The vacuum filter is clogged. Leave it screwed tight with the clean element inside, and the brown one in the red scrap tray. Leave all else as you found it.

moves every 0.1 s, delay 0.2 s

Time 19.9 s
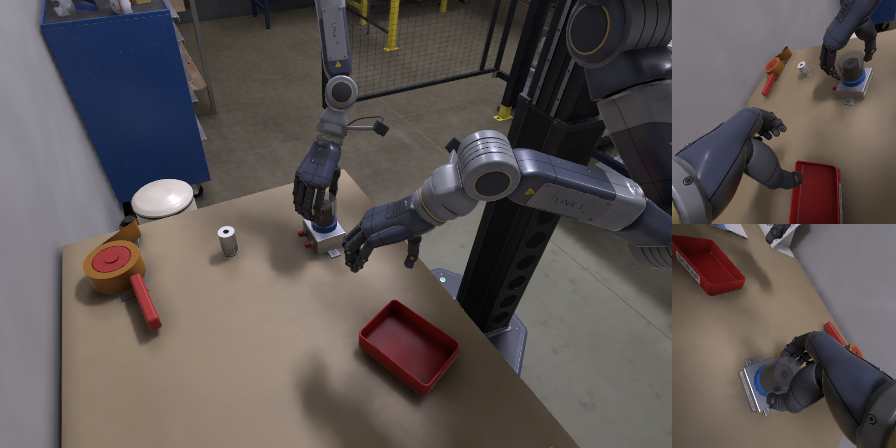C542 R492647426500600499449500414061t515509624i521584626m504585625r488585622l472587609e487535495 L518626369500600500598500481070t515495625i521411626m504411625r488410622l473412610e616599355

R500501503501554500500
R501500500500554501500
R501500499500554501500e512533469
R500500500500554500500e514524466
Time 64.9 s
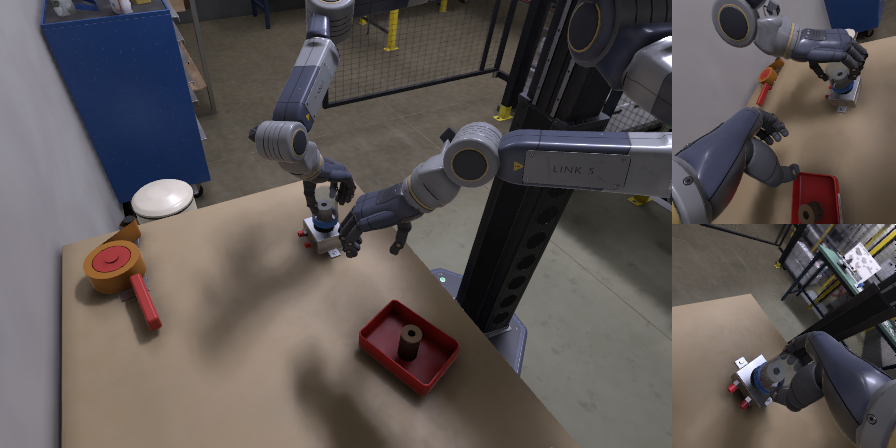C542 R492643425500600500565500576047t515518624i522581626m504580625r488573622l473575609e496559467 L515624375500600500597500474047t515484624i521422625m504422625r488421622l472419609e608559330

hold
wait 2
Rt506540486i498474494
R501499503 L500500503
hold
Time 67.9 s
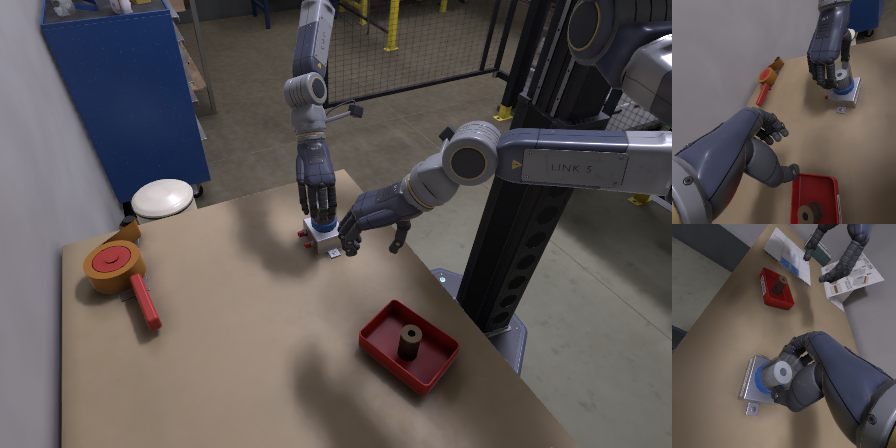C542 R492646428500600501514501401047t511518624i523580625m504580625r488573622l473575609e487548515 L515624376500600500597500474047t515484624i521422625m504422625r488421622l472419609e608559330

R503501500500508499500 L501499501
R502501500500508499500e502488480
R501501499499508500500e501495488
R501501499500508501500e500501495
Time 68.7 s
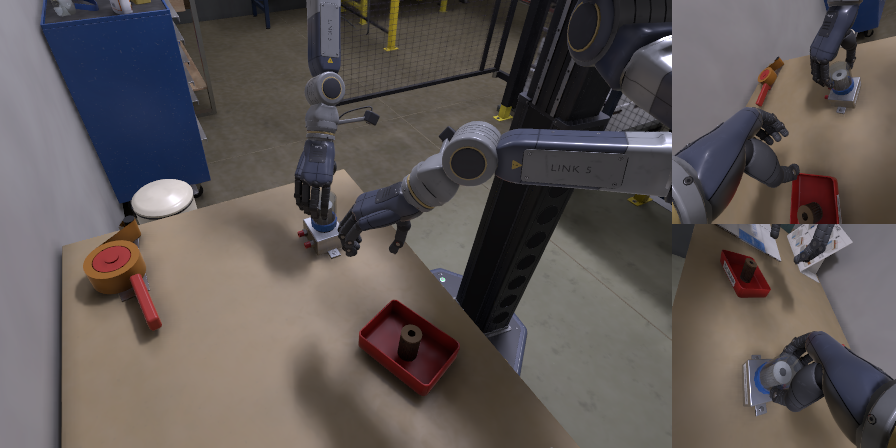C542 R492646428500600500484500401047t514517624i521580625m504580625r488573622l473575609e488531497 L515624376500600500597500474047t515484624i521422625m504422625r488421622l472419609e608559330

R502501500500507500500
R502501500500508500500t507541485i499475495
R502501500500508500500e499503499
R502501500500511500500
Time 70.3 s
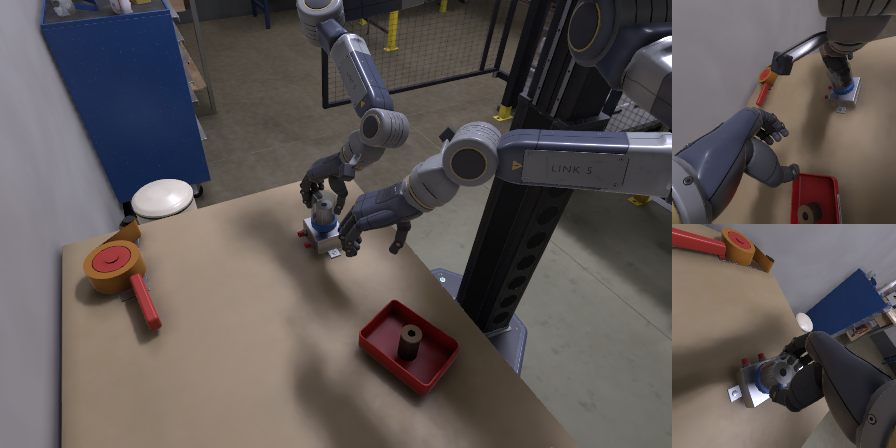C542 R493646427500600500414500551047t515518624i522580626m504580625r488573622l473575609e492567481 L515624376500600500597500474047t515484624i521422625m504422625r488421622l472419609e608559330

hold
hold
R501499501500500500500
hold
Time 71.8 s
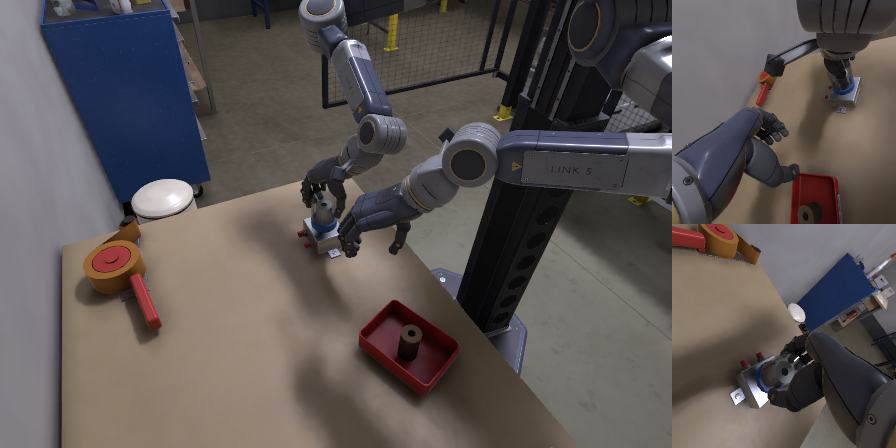C542 R493647426500600500411500546057t516513624i522586626m503585625r488578622l473581609e492567481 L515624375500600500597500474047t515484624i521422625m504422625r488421622l472419609e608559330

R500499501499447500500t499501500i500495500m500495500e490469533
R501499501500447499500e493473537
R500499501500447500500
R500499501499448500500e498467524
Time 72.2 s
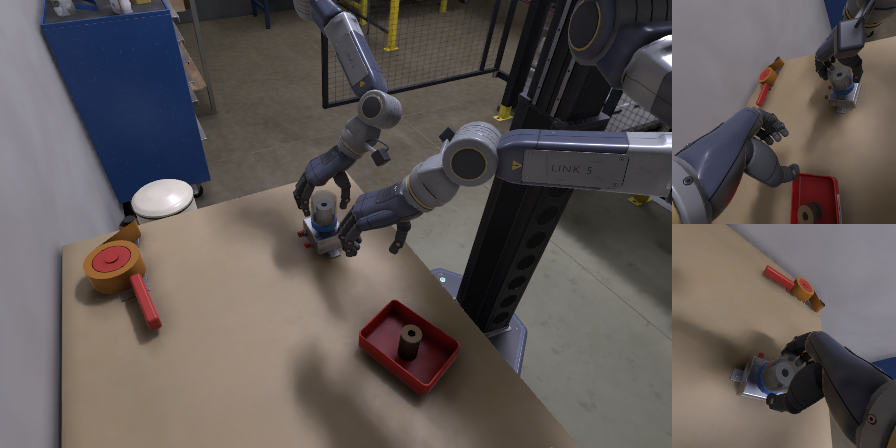C542 R493647427500600500406500467064t515508624i521587626m504587625r488585622l472586609e487554494 L515624376500600500597500474047t515484624i521422625m504422625r488421622l472419609e608559330

R500498502499449500500
R499498501499449500500
R498499500499448499500
R498498499499447499500e503483475
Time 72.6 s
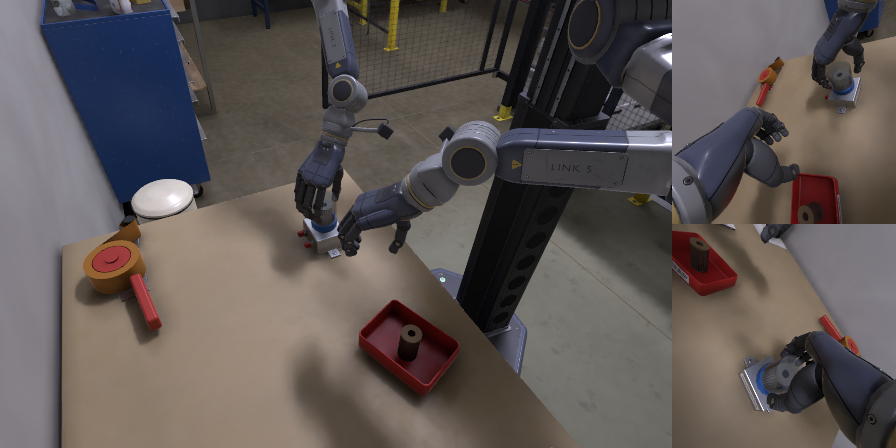C542 R493646427500600501457501410061t515509624i521585626m504584625r488585622l472587609e486541504 L515624376500600500597500474047t515484624i521422625m504422625r488421622l472419609e608559330

R499497498499447500500e501501482
R500499500500447500500e499518489
R500499501500447500500e498532493
R499499500500447500500t500501500e499541489 Le499501500
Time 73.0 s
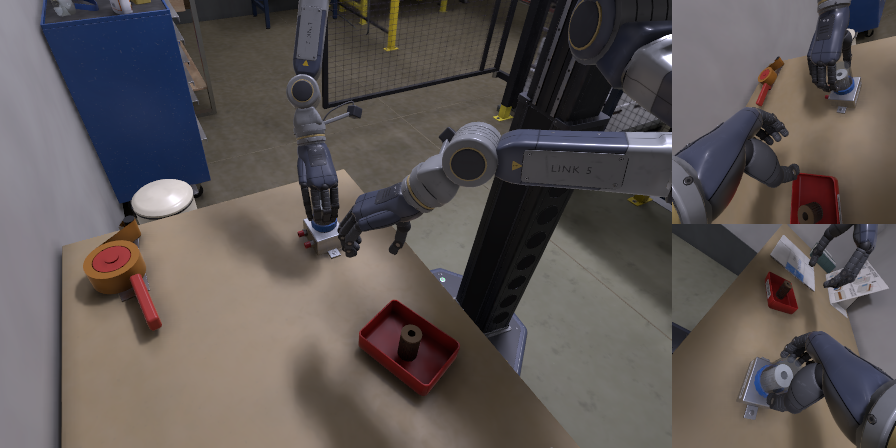C542 R493646427500600500526500403061t515509624i521585626m504584625r488585622l472587609e487534497 L515624376500600500597500474047t515484624i521422625m504422625r488421622l472419609e608559330

R499499500501447500500e503542479
R499500500501448500500
R500500500501448500500
R501499498500447500500e516516452
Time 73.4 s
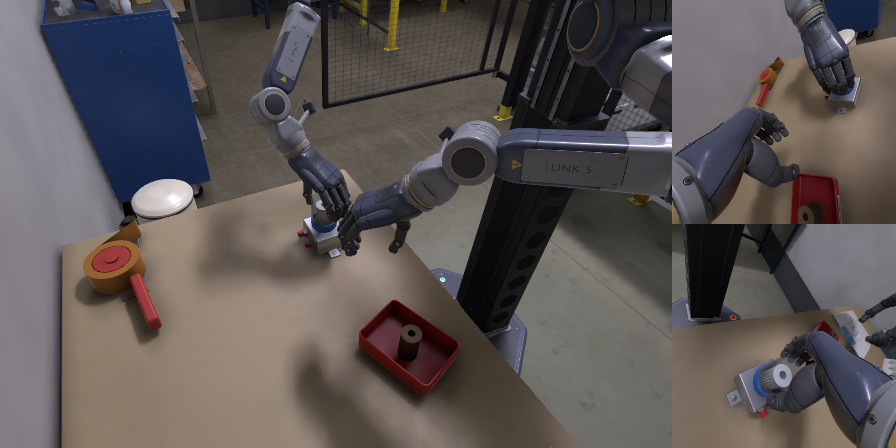C542 R493646427499600500592500461061t515509624i521584626m504584625r488585622l472587609e487549492 L515624376500600500597500474047t515484624i521422625m504422625r488421622l472419609e608559330

R502499498500447500500
R502499499500447500500
R501499499500449500500t500504500i500498500m500497500r500497500l500497500
R501499499500467500500t500512500i500489500m500488500r500489500l500489500
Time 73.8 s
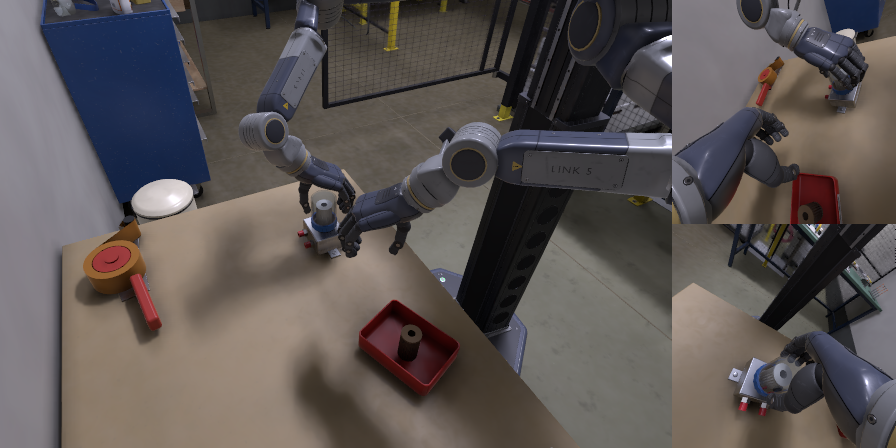C542 R492646428500600500592500539060t515509624i521584626m504584625r488585622l472587609e493555473 L515624375500600500597500474047t515484624i521422625m504422625r488421622l472419609e608559330

Rt500512500m500488500r500488500l500489500
Rt500502500i500500499m500500499r500496500l500496500
R501500501500504500500t500517498i499495499m500500499
R501500500500522500500t502533492i499487497m500496498
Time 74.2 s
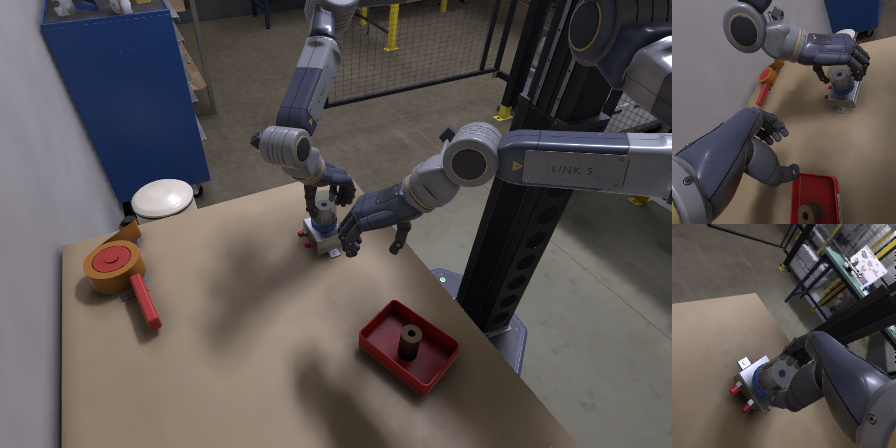C542 R492646427500600500563500578050t516513625i521579626m504577626r488576622l472578610e497554464 L515624375500600500596500474047t515484624i521422625m504422625r488421622l472419609e608559330

R502500501500542500500t504542487i499480496m500490498
R502500502499552500500i499479496
R503500502499554500500t505542486i499475495m501485497r500495500l500496500
R504500502500555500500
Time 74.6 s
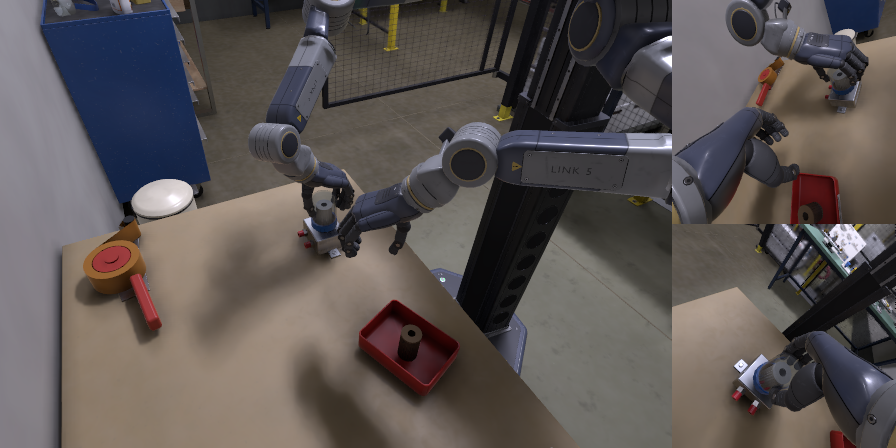C542 R492646427499600500584500554048t515516624i521580625m504579625r488577622l472578610e495555469 L515624375500600501597500474047t515484624i521422625m504422625r488421622l472419609e608559330

R504500501500555500500
R503500501499554499500
R503500501499554499500
R504500501499555500500
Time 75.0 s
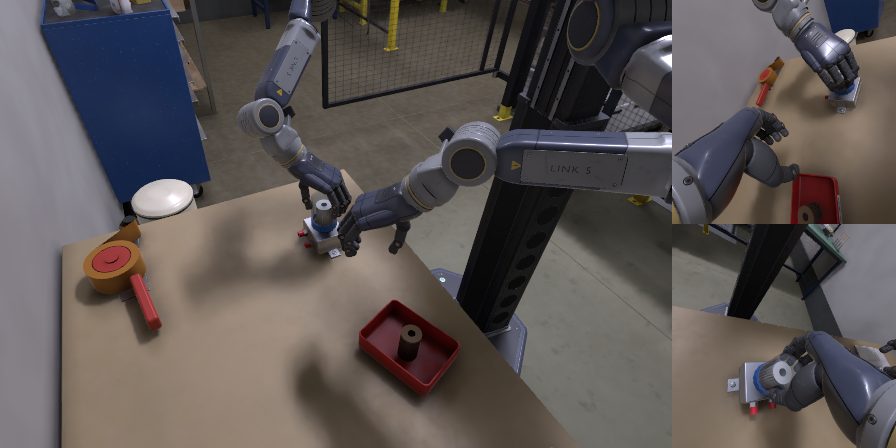C542 R492646427499600501597501477047t514516625i521579625m504578625r488573622l472575610e488554489 L515624376500600500596500474047t515484624i521422625m504422625r488421622l472419609e608559330

R504500500499555500500e499477529
R504500500499555499500t505541486i500477495m500487497
R504501499500553499500
R504500500500540500500t506540487i499478496
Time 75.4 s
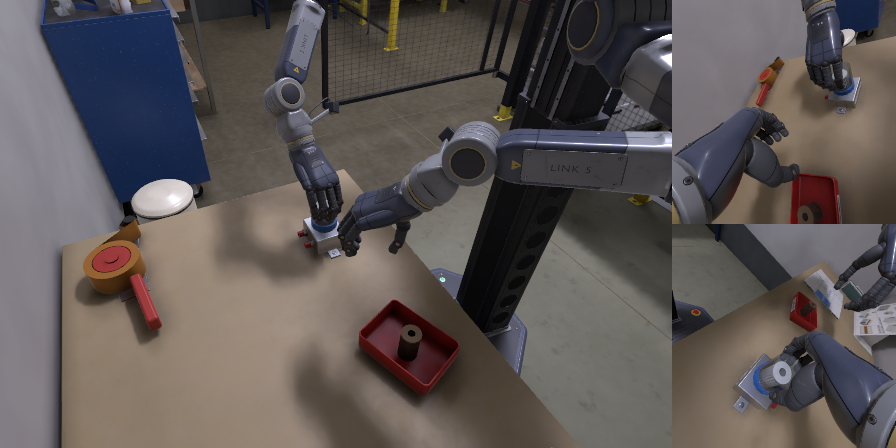C542 R492646427499600500551501414047t514516625i521579625m504578625r488572622l472575610e486547508 L515624376500600500597500474047t515484624i521422625m504422625r488421622l472419609e608559330

R503500500500525500500
R503500498499518499500e503488481
R503500499499516500500t507538488m501488497e502495487
R503500499500516500500i500479496e501498490
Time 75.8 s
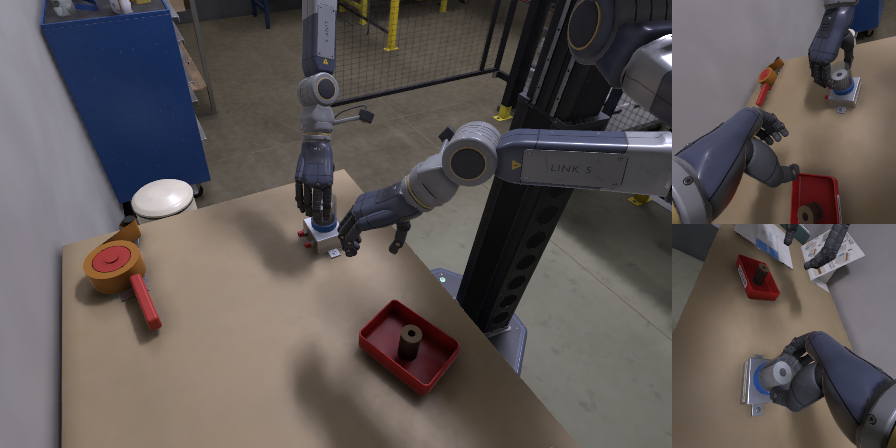C542 R492646427500600501494501400047t513516624i521579625m503578625r488572622l472575610e487533500 L515624376500600500597500474047t515484624i521422625m504422625r488421622l472419609e608559330

R503500499501516500500
R503500498500520500500e501501489
R503500497499534500500e499514492
R503500497499547500500e495532502
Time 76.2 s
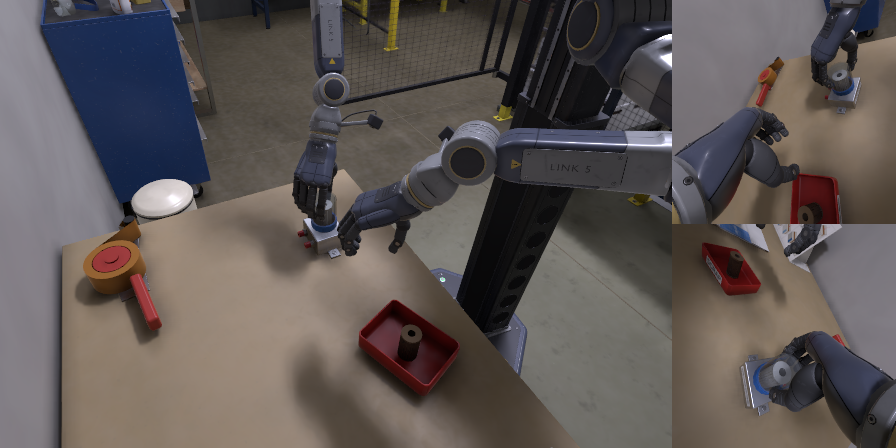C542 R492646427500600500471500404047t514516624i521579626m503578625r488572622l472575610e488531495 L515624376500600500596500474047t515484624i521422625m504422625r488421622l472419609e608559330

R503500498500552500500e495554509
R502500499501554499500e500562502
R502500499501554499500
R502501499501554500500e510541470
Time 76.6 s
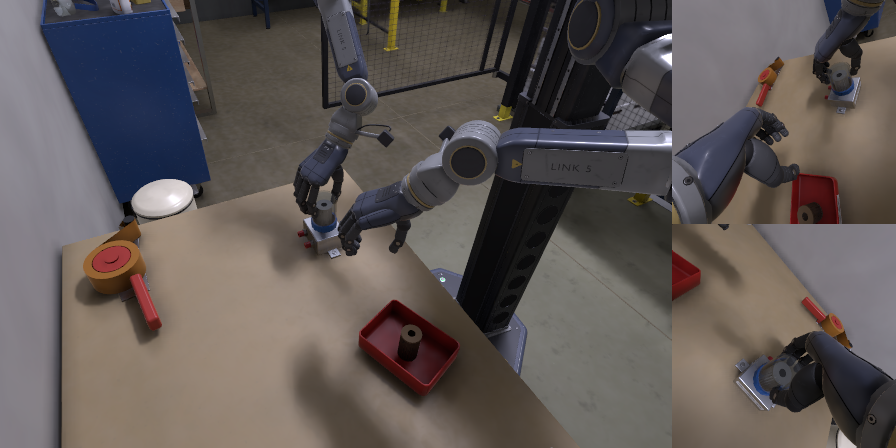C542 R492646427500600499421499439048t513516624i521579626m504578625r488572622l472575610e486544496 L515624376500600500597500474047t515484624i521422625m504422625r488421622l472419609e608559330

R502500499500554501500e512532466
R502500499500555500500t508539488e514526466
R501501499500555500500e515521468
R501500500500549500500t508539487i499477495m501487497
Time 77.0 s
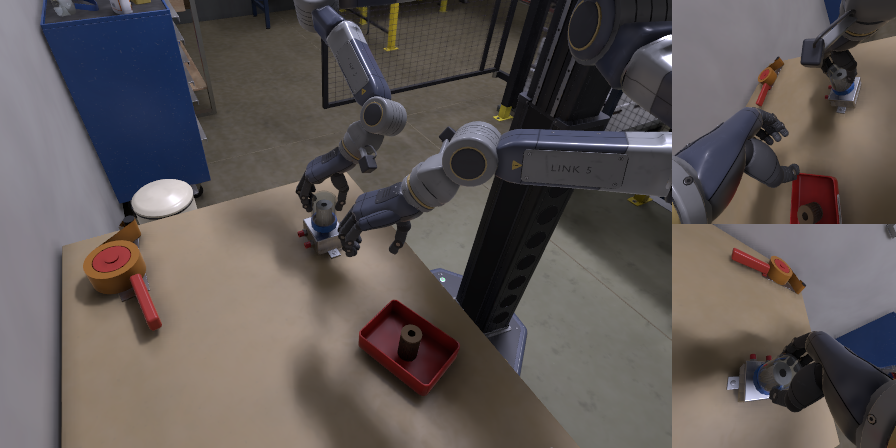C542 R492646427500600500401500515047t514516624i521579626m504578625r488572622l472575610e490562487 L515624376500600500597500474047t515484624i521422625m504422625r488421622l472419609e608559330

R502500500500530500500
hold
hold
R501499501t504540486i499475494m500486496
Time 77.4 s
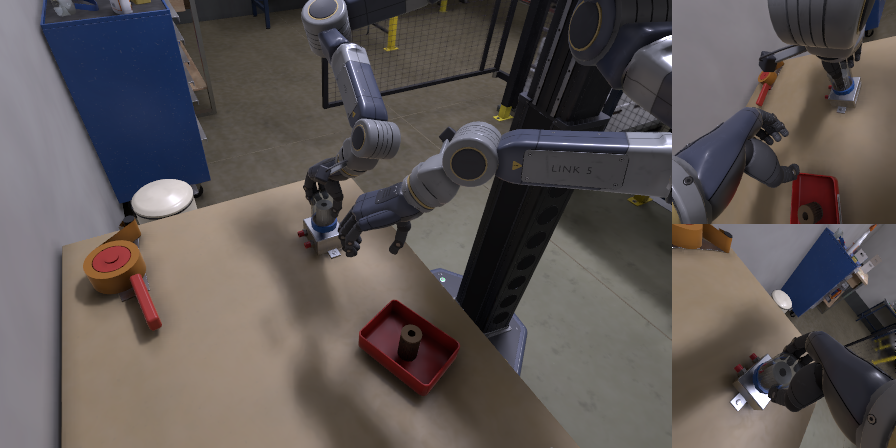C542 R493646427500600500431500572047t517517624i521580625m504578625r488572622l472575610e495570478 L515624376500600500597500474047t515484624i521422625m504422625r488421622l472419609e608559330

hold
R500500501
hold
hold
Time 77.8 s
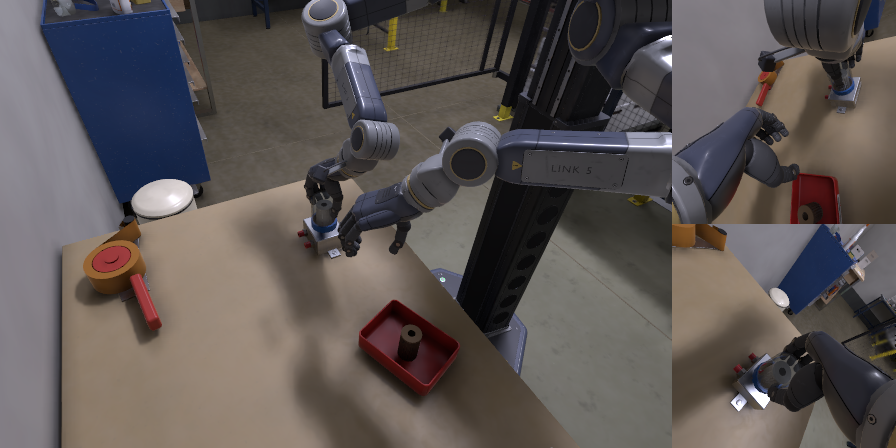C542 R493646427500600500432500573047t518517624i521580625m503578625r488572622l472575610e495570477 L515624376500600500597500474047t515484624i521422625m504422625r488421622l472419609e608559330

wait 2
Rt502540487
hold
Rt501527493i499483497m501491498
R500500500t500507499i500496500m500498500
R500500500500499500500t500499500i500501500m500501500r500501500l500501500
Rt501498500i500502500m500502500r500503500l500503500
R500500500499492500500t501497500i500503500m500503500r500504500l500504500
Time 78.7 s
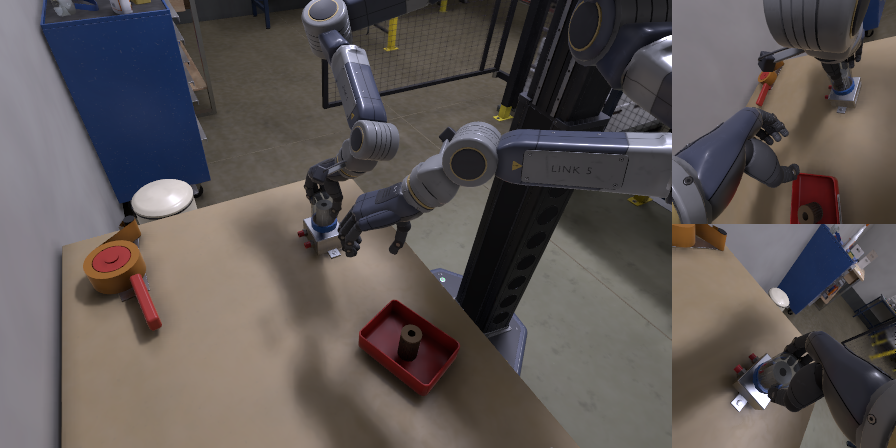C542 R493646427500600500432500573049t517516624i520581625m503579625r488572622l472575610e495570477 L515624376500600500597500474047t515484624i521422625m504422625r488421622l472419609e608559330

R500500500499472500500t500494500i500505500m500505500r500508500l500508500
R500499501500454500500t499492500i501507500m501507500r500511500l500509500e487480520
R501499502500448500500t498495500i501504500m501506500
R501499502500447500500t498499500i500499500m501501500r500505500l500504499e486471529
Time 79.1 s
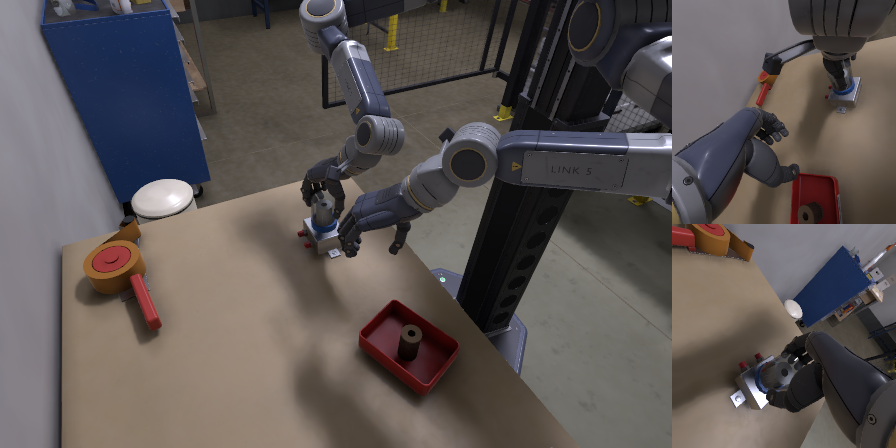C542 R492647427500600500414500551058t518511624i520586625m503583625r488578622l472581610e493569480 L515624375500600501597500474047t515484624i521422625m504422625r488421622l472419609e608559330

R501500502500447500500i500495500m501498500e488468530
R501500501500447500500
R501500501500447499500m500498500e494478540
R501499501499447500500e497474533
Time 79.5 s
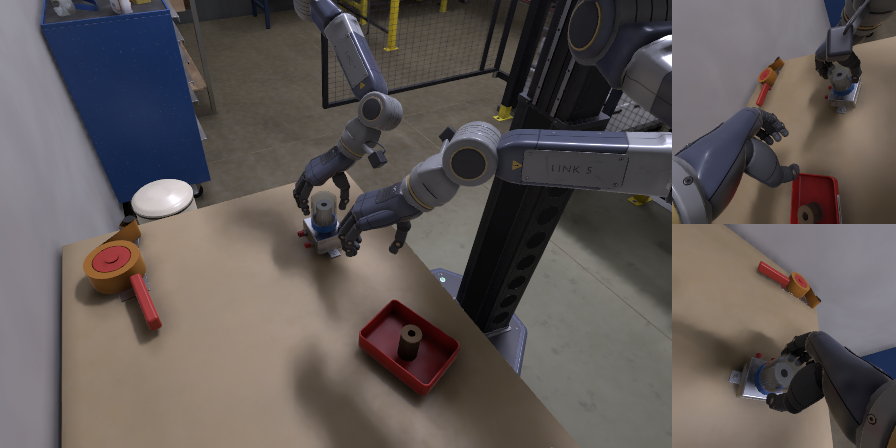C542 R492647427500600501404500473062t516509624i521586625m504586625r488585622l472587609e488556491 L515624376500600500597500474047t515484624i521422625m504422625r488421622l472419609e608559330

R500498502498448500500e499464519
R500499501499449499500
R499499500500449499500
R499498499499448500500
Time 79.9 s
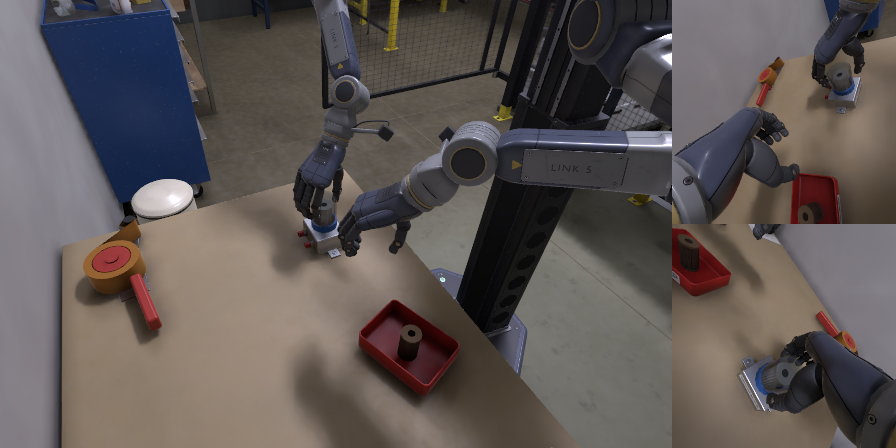C542 R493647427500600501452500412060t516509624i521584625m504584625r488585622l472587609e486544504 L515624376500600500597500474047t515484624i521422625m504422625r488421622l472419609e608559330

R499498499499447500500e502490481
R499498499499447499500e500507486
R500499501500447499500e498524491
R500500501500447500500e498535493
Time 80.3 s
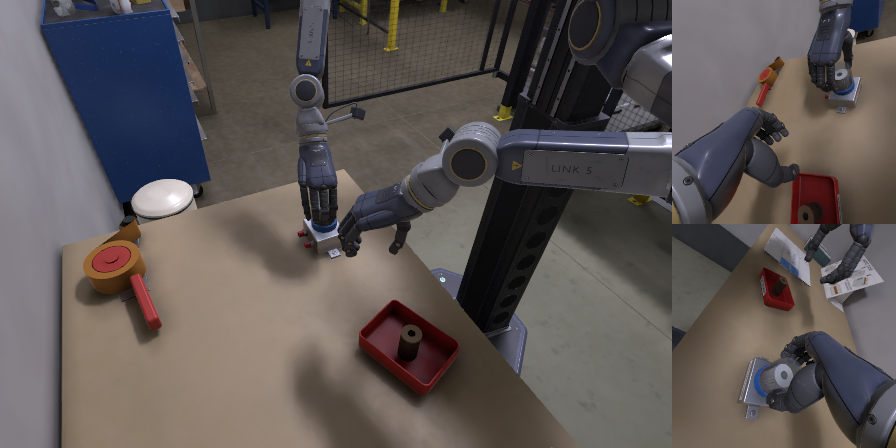C542 R493646427499600500530500404060t516509624i521584625m504584625r488585622l472587609e487533498 L515624376500600500597500474047t515484624i521422625m504422625r488421622l472419609e608559330

R499500500500447500500e500542486 Le498500500
R499500500500447500500e504542474
R500500500501448500500
R501500500501448500500
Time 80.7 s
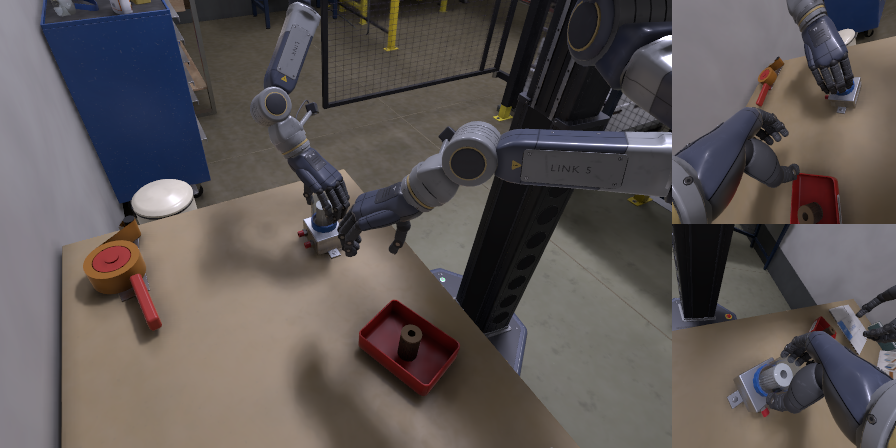C542 R493647427500600499590500456060t516509624i521584625m504584625r488585622l472587609e486546494 L515624376500600500597500474047t515484624i521422625m504422625r488421622l472419609e608559330

R502499498500447500500
R502499498500447500500e519511457
R502499499500447500500
R502500500500452500500t499505500i500495500m500495500r500495500l500493500
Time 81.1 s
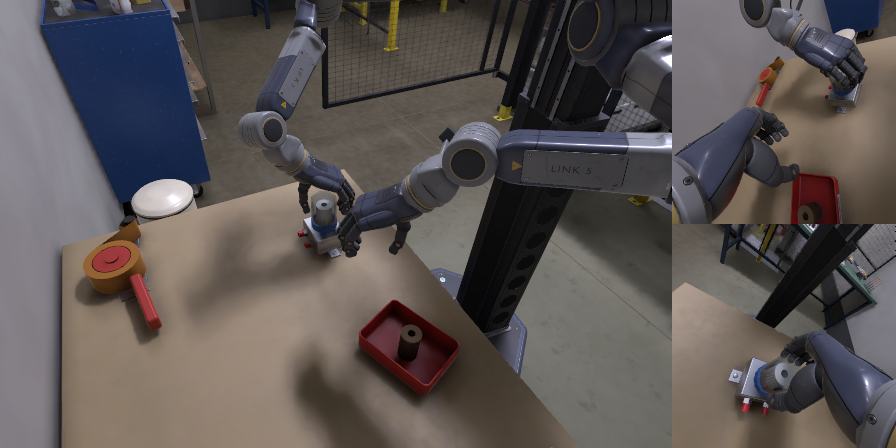C542 R492647427500600500594500533060t516509624i521584625m504584625r488585622l472587609e491554476 L515624376500600500597500474047t515484624i521422625m504422625r488421622l472419609e608559330

R502499499500472500500t499512500i500488500m500488500r500488500l500488500
Rt500512500m500488500l500494500
R501500500t500504500i500499500m500501500r500497499
R501500500500506500500t501521497i499492499m500500499
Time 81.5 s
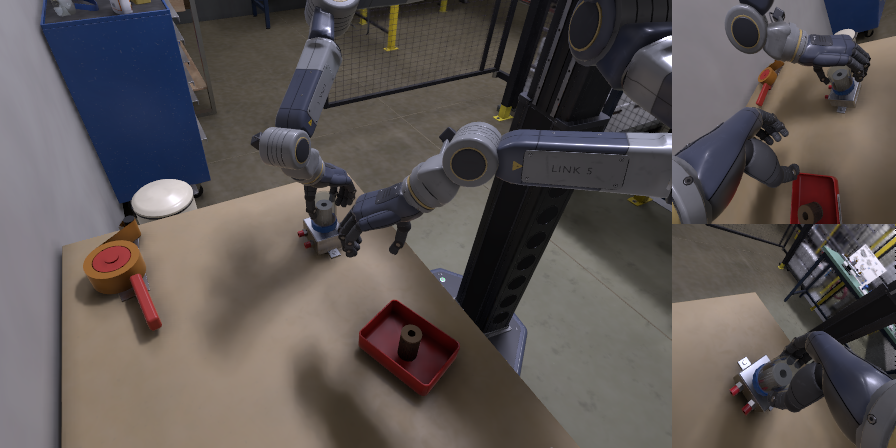C542 R492646427500600500563500578051t515513625i521579626m504577626r488578622l472578609e497555464 L515624376500600500597500474047t515484624i521422625m504422625r488421622l472419609e608559330

R501500500500526500500t502536490i499484496m501496497
R502500501499545500500t503541487i499479495m501491497r500501500
R502500502499553500500t504542486i499474494m501488497r500499500l500499500
R503500502500554500500i499473494m500486497r500495500l500495500
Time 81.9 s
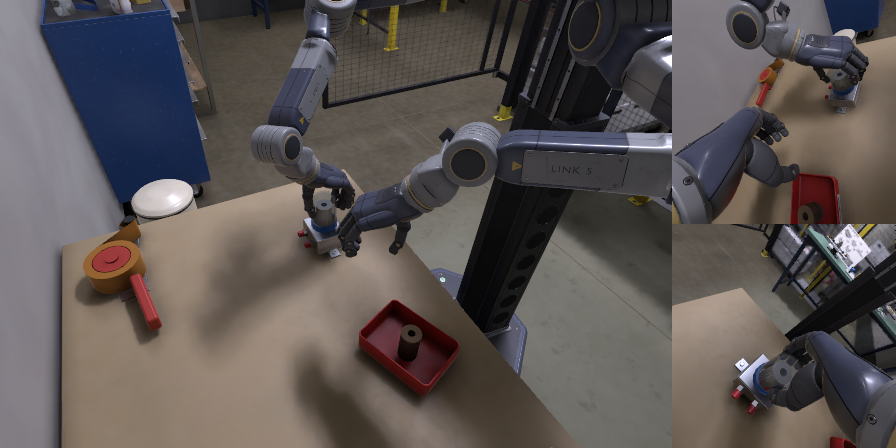C542 R492647427500600500581500559048t515516624i521580625m504579625r488577621l472579609e496556466 L515624375500600500597500474047t515484624i521422625m504422625r488421622l472419609e608559330

R504500502500554500500
R504500501499554500500t506541486
R503500501499555499500
R503500501499555499500e495489549
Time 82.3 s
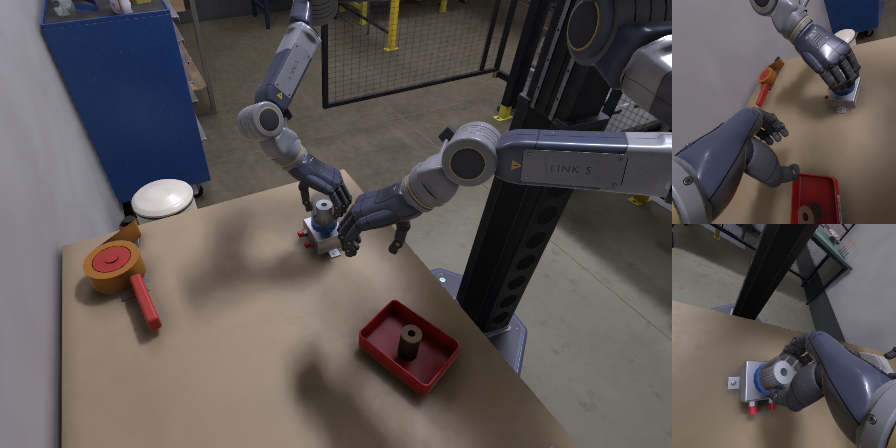C542 R492647427499600501599501483047t513516624i522579625m504578625r488573621l472575609e489556485 L515624376500600500596500474047t515484624i521422625m504422625r488421622l472419609e608559330

R503500500500554500500
R503500500500554500500t508541486m501488497
R504500500499555500500
R504500500499551500500t508540487i498476495
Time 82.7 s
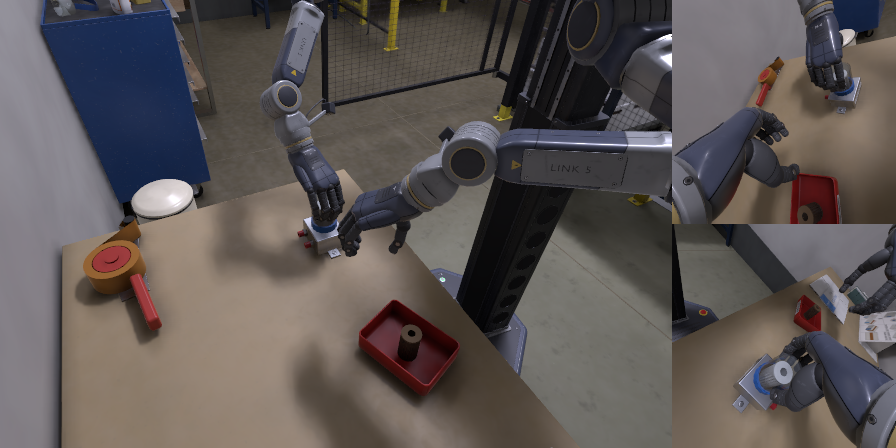C542 R492647427499600501556501417047t513516624i522579625m504578625r488573621l472574609e486550505 L515624376500600500597500474047t515484624i521422625m504422625r488421622l472419609e608559330

R504500500499536499500
R504500500500522499500
R504499499499516500500e502488482
R503499499499515500500e502495487
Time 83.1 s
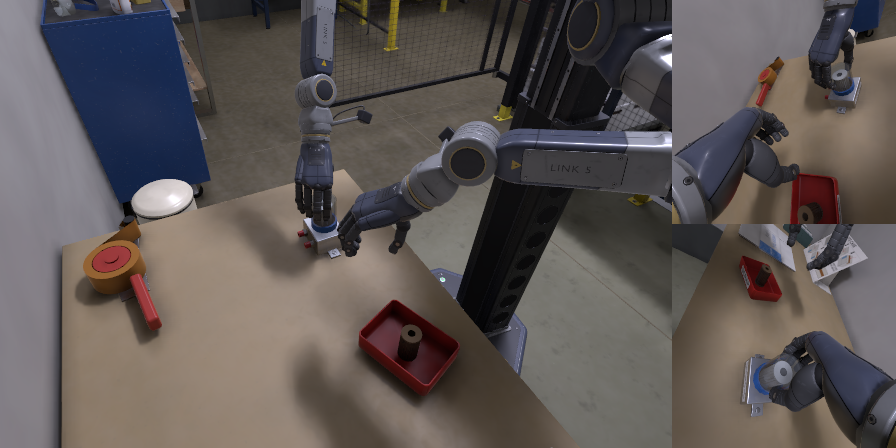C542 R492647427500600500497500400047t514516624i521579625m504578625r488572621l472574609e487536502 L515624376500600500597500474047t515484624i521422625m504422625r488421622l472419609e608559330

R503500499500514500500e501498491
R503500499500514500500
R503500499500514500500e500501494
R503499498500523500500e500503492
